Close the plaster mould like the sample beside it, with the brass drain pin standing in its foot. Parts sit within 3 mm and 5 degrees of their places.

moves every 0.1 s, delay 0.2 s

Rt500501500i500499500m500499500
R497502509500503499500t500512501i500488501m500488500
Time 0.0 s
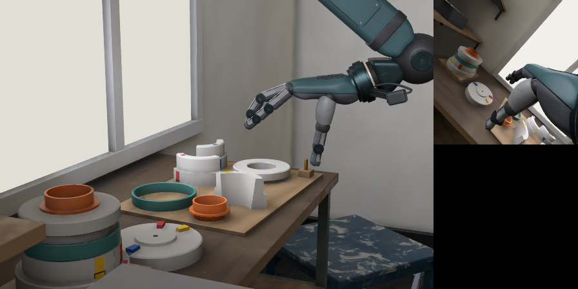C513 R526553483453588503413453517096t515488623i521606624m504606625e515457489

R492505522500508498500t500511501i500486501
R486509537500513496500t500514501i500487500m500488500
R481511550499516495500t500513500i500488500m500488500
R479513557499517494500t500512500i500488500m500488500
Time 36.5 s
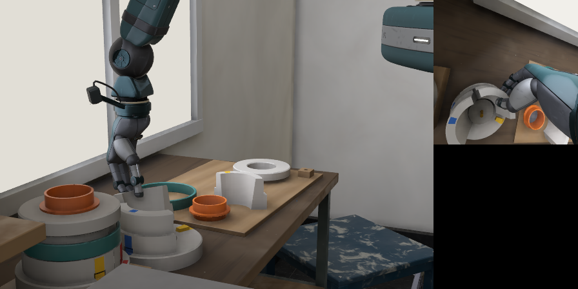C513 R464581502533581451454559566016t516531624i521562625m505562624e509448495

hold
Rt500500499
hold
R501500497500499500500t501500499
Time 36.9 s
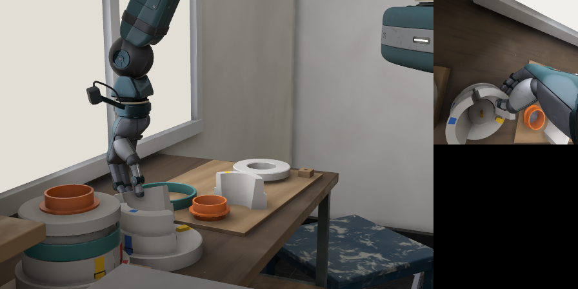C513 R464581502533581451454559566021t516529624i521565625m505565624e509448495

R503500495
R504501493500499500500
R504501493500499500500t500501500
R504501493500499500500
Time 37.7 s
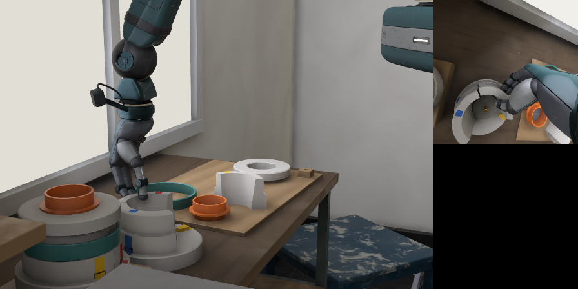C513 R467582498534581452452559565022t516528623i521565625m505565624e508447493

Rt500501500
Ri499500500
hold
hold
R501500500
Rt499502501
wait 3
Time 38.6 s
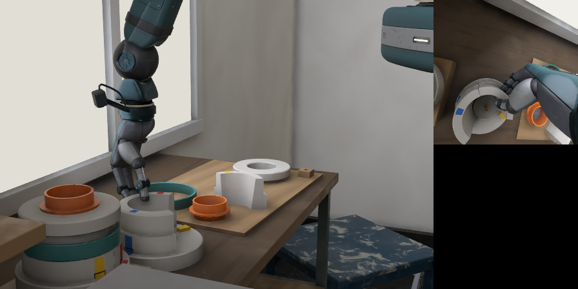C513 R467582498534581452452559565021t516529624i520566625m505565624e508446493

Rt500495500i501506500m500506501
Rt499492500i501507500
Rt499492500i501507500m500506501
Rt500496500i500503500
hold
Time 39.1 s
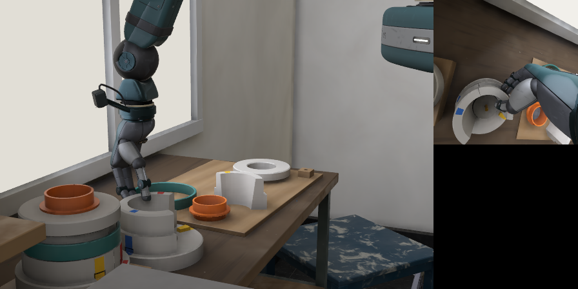C513 R467582498534581452452559565034t515523624i521572625m505571625e508446493

Ri500499500
R504497504500502500500
R512490512500507500500
R523487523500514500500
R533488534500520500500
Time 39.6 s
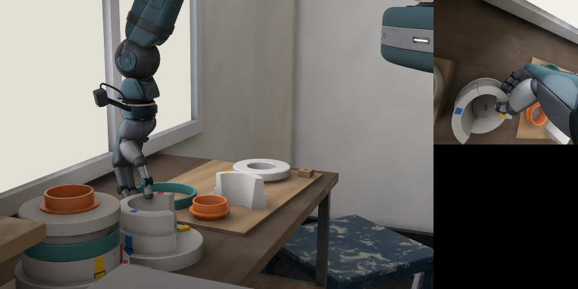C513 R469580500532581450455559567036t515521624i521572625m505572625e510444494

R540491541500524500500
R543492544499526499500
R544493544499527499500
R543493543500528500500
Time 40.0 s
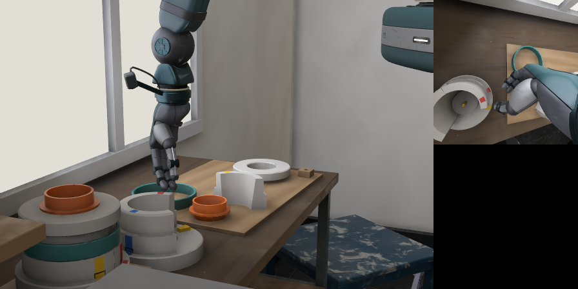C513 R484576516515580442479559578036t515521624i521572625m505572625e518437505

R544493542500528500500
R544494543499528499500
R543494543499528499500
R542496541500527500500
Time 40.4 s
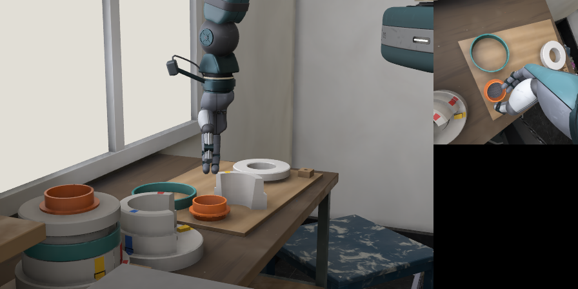C513 R500573533491580441511560579036t515521624i521572625m505572625e530433518

R534503533500522500500
R521513520500513500500
R509516509500506500500
R503510503500502500500
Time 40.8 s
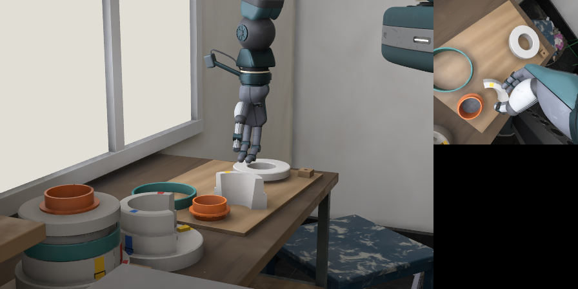C513 R514574547474580446535560572036t515521624i521572625m505572625e540433527

hold
hold
hold
hold
